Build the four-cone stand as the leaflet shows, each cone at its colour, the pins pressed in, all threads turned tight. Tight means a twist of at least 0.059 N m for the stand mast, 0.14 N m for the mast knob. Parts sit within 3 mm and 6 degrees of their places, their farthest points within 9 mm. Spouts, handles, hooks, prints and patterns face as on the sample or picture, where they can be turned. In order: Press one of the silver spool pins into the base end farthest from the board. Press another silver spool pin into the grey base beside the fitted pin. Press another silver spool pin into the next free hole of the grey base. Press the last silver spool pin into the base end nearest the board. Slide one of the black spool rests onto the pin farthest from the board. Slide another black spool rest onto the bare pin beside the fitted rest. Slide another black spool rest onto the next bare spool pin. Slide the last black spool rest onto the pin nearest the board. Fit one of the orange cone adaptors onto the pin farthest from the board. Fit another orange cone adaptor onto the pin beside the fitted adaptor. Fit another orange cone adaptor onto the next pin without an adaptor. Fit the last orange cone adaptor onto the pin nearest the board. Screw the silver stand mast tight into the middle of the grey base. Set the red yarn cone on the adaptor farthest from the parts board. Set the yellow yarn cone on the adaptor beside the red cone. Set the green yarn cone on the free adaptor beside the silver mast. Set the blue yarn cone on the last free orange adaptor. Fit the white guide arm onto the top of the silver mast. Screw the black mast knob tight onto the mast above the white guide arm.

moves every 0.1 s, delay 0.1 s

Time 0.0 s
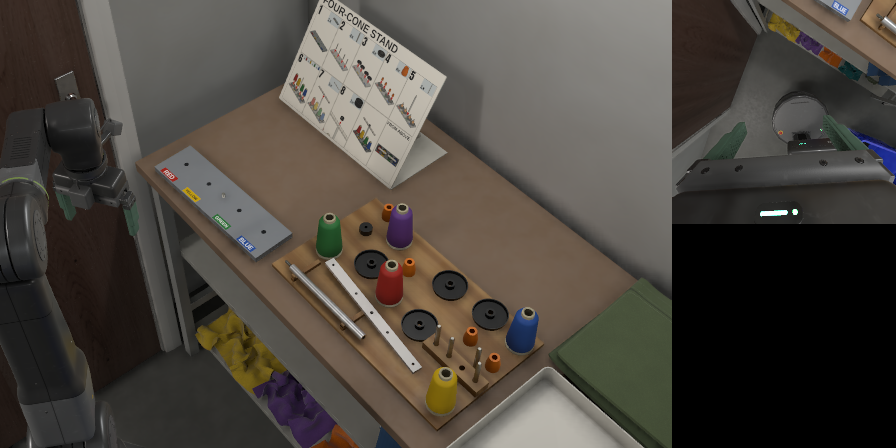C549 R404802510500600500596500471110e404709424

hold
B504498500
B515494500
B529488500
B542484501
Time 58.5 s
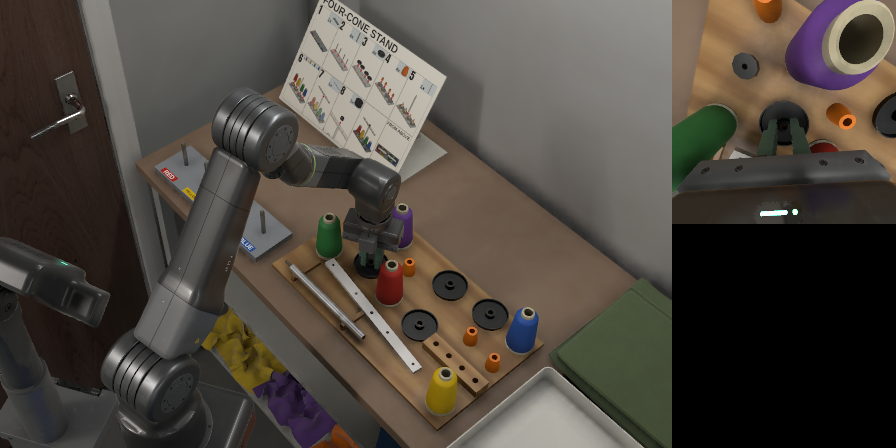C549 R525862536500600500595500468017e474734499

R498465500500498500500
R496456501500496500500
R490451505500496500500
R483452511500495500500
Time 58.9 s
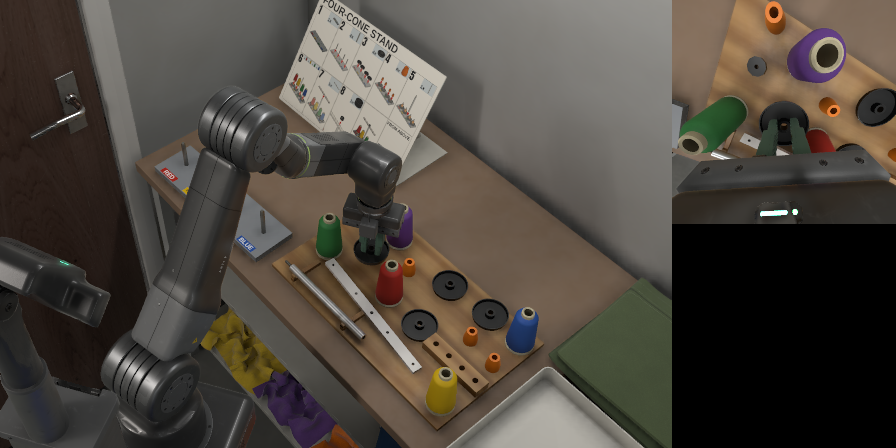C549 R524847537500600500596500472017e467727491

R473458518500495500500
R464467523500495500500
R459478527500495500500
R457487530500494500500
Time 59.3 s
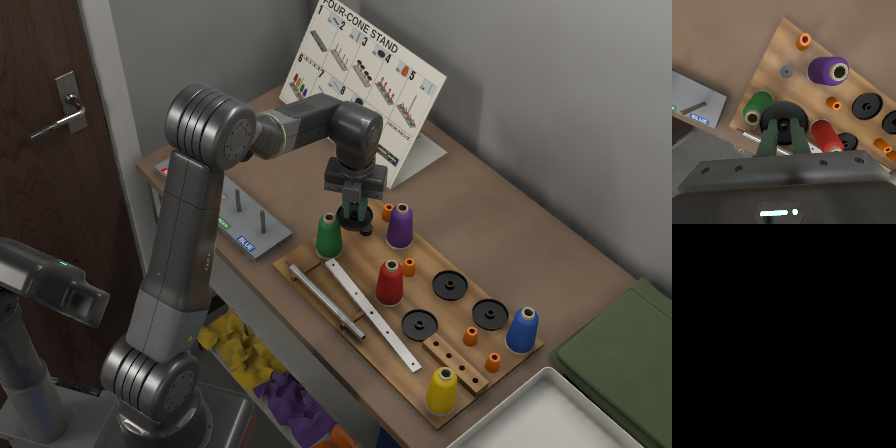C549 R511830545501600500598499479017e456721488

R455495530500494501500
R454499530500495501500
R454501530500495500500
R454502531501495500500
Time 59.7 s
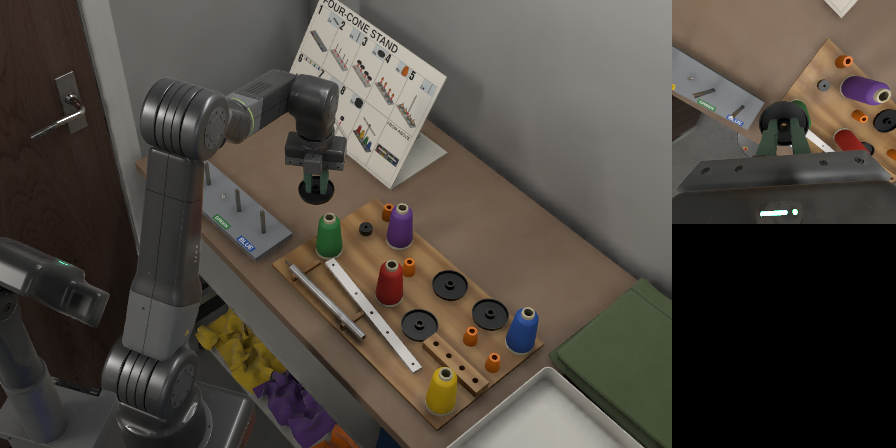C549 R492829558500600499599500487017e448722493

R455502530501495501500
R455502530500494501500
R455502530500494500500
R455502531501495500500
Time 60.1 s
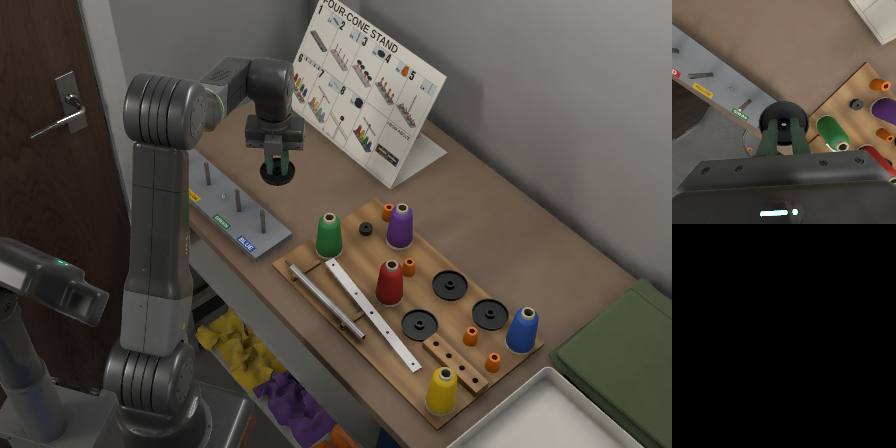C549 R472830572500600499600500495017e441724499

R455502530501495501500
R455502530500495501500
R455502530500495500500
R455503530501495500500
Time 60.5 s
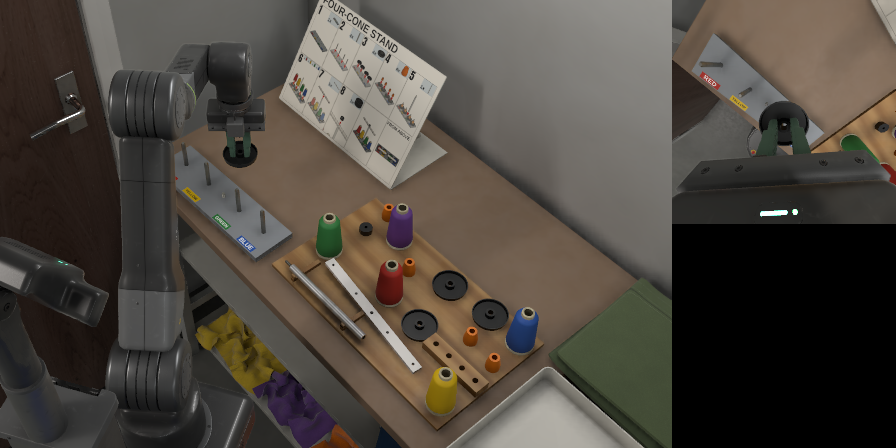C549 R453831585500600499600500503017e432729507

R456505530501494500500
R457506530500494501500
R458510528500495501500
R463513525501496500500
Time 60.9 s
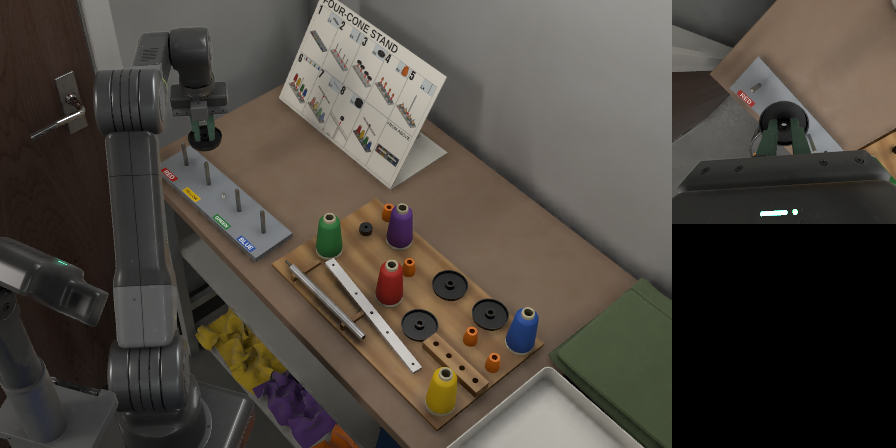C549 R434833599500600499599500511017e424737516

R474515517501497500500
R487514508
R496509502
hold
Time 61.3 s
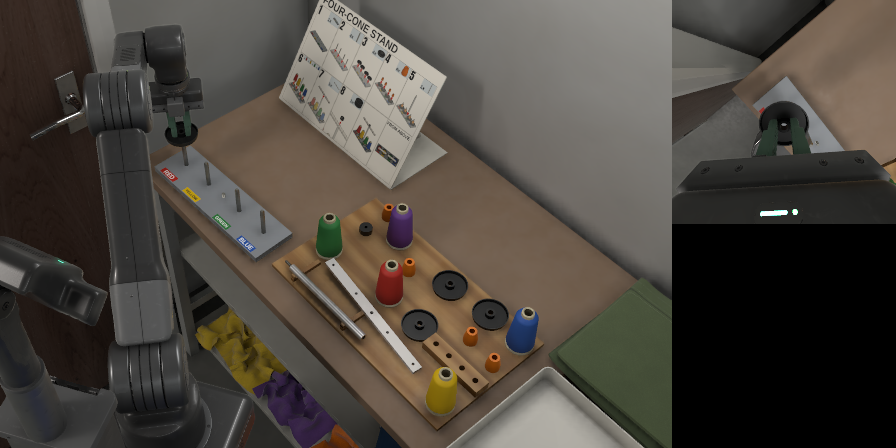C549 R424840605500600500599500515017e420742521

hold
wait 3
R502499499
hold
R502499498
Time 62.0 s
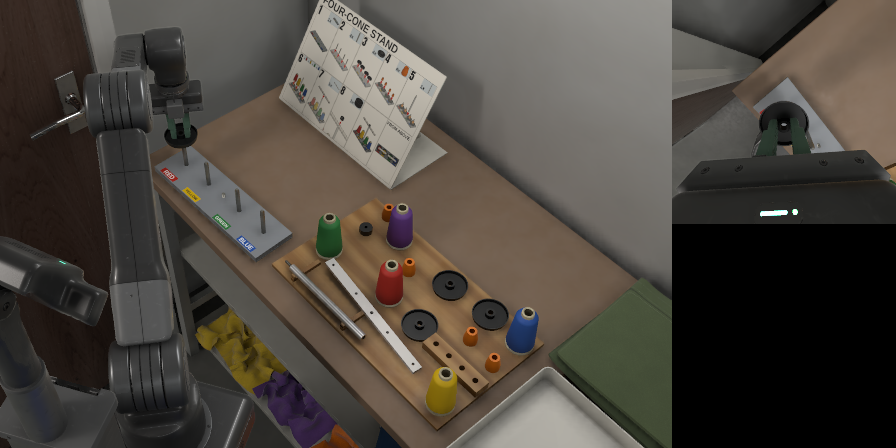C549 R424840605500600500599500515017e420742521

hold
hold
R500503499
R500506499
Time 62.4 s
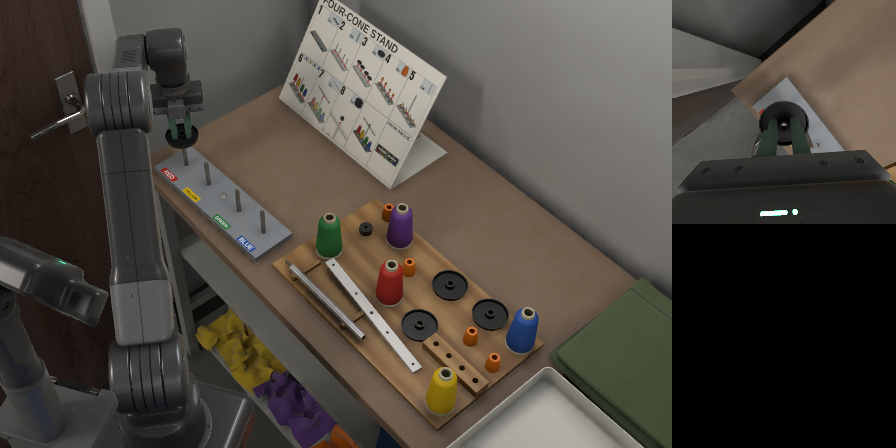C549 R424840605500600500599500515017e420742521

R500508499
R501508499
R501509499
R501509499
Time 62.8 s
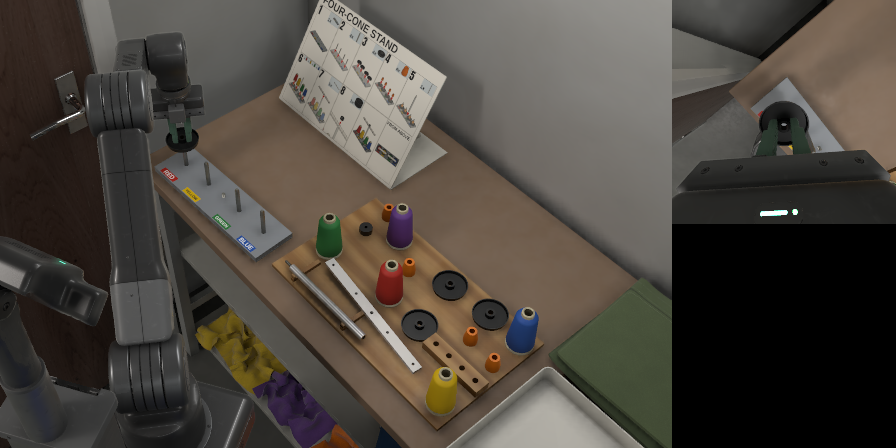C549 R424844605500600500599500515017e420744523

R500512499
R500516499
R500519499
R501520499
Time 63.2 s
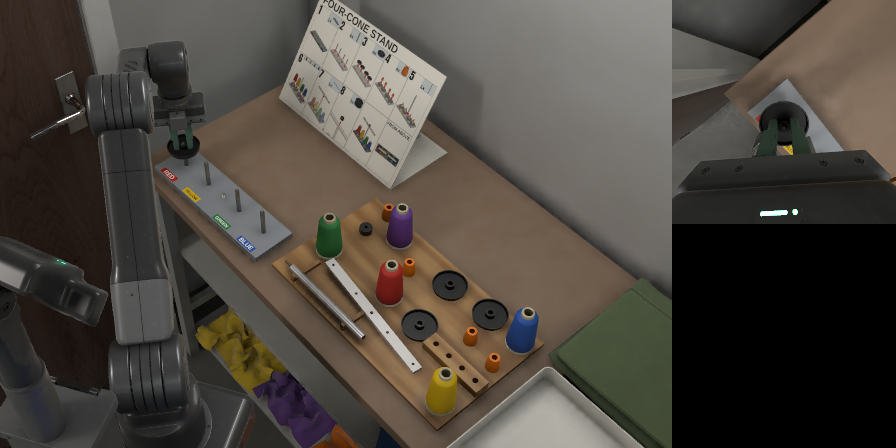C549 R424851605500600500599500515017e419746525

R501519499
R501517499
R500513499
R500509499
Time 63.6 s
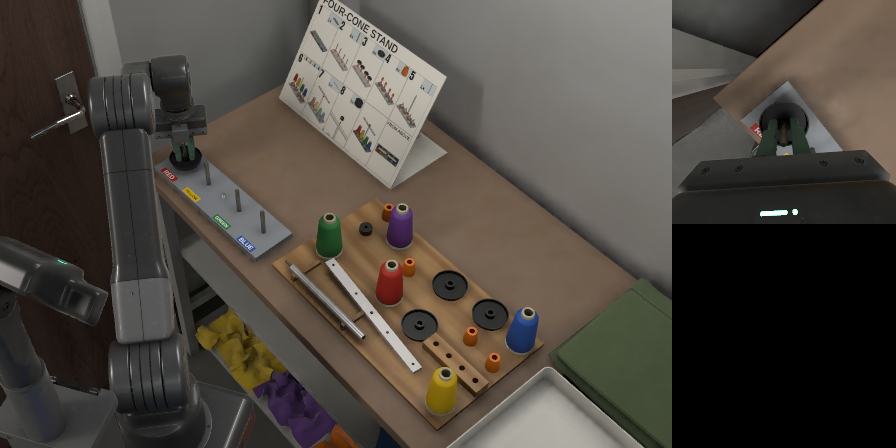C549 R424859605500600500599500515017e419750528

R500505499
hold
hold
R501499499500500500516
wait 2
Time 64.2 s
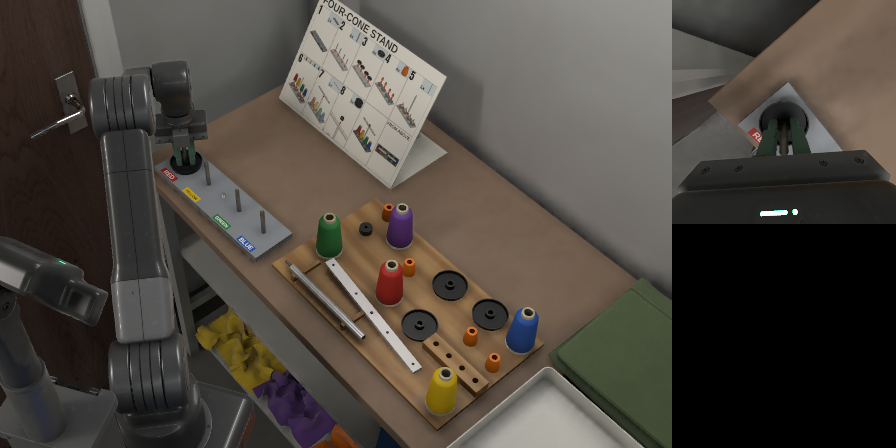C549 R424861605500600500599500515017e419750528

hold
hold
hold
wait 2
R500490499
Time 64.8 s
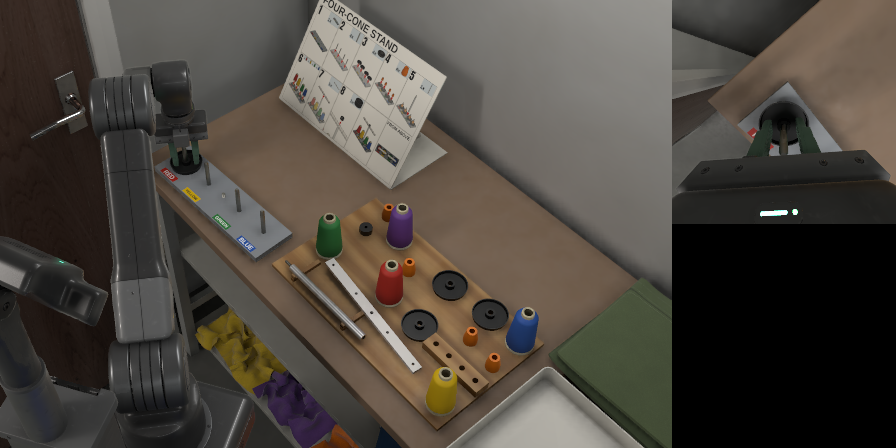C549 R424861605500600500599500515033e419750528

R500478499
R500463499
R503455497500501500500
R516458489500505500500
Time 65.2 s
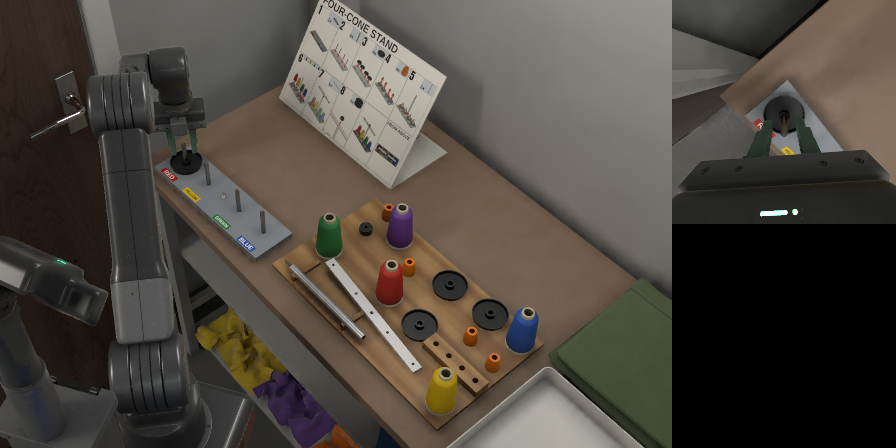C549 R425847605500600500599500514033e420744523

R531468481500508500500
R542480475500510500500
R547490471500510500500
R549495470500510500500
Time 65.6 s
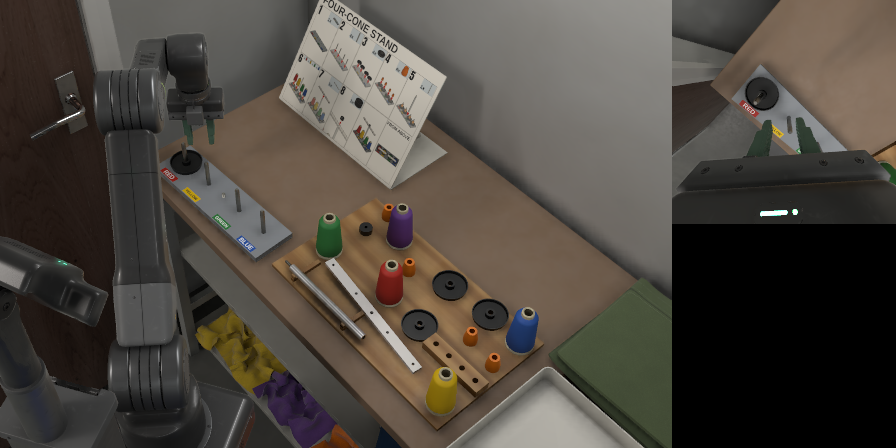C549 R441838596500600500600500501033e428735515

R549497470500510500500
R548498470499511500500
R548499471499511500500
R548499470500510500500
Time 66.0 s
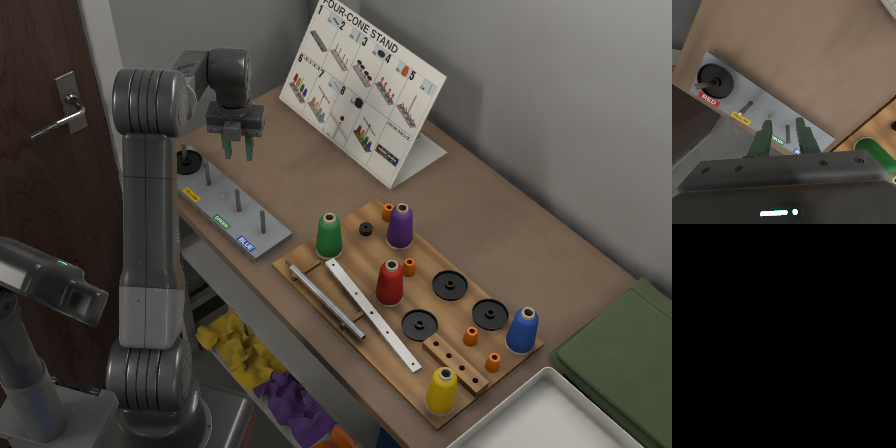C549 R462837583500600500599500485033e438730508

R548499470500510500500
R548499470500510499500
R548500471500510499500
R548499471500510500500
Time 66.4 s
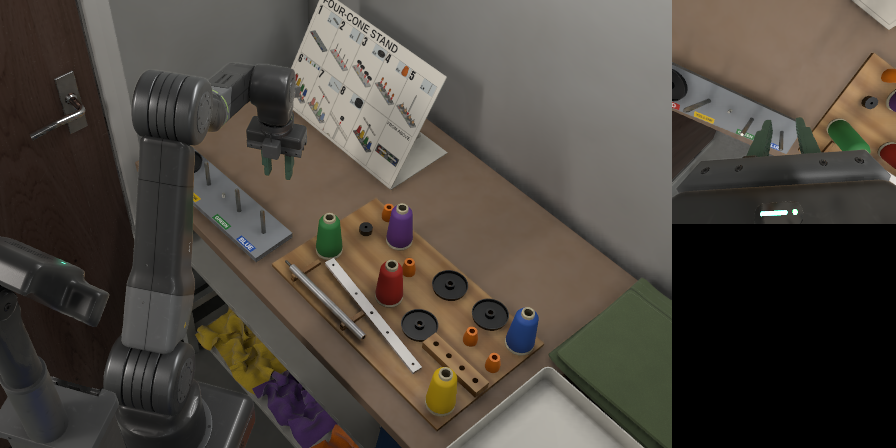C549 R483837571500600500595500470033e447727502

R548499470500510500500
R548499470500510499500
R547499471499510499500
R547499471499510500500
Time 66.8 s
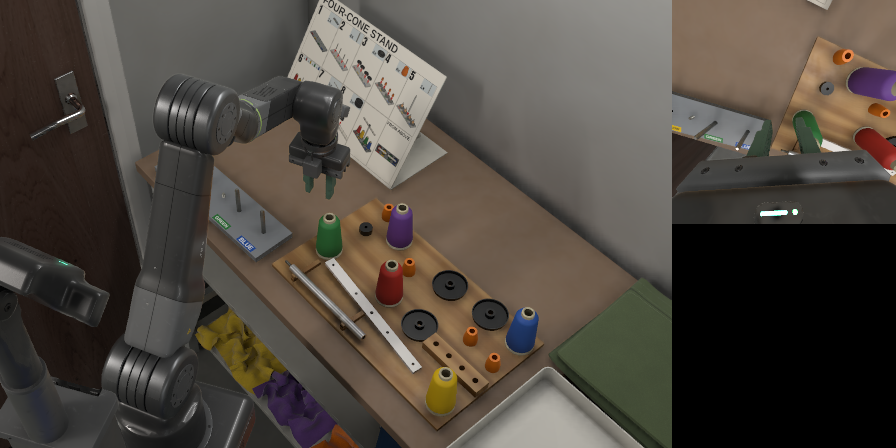C549 R503837558500600500590500456033e457726497

R548499471500511500500
R548499470500511499500
R547500470500510499500
R547500471500510500500
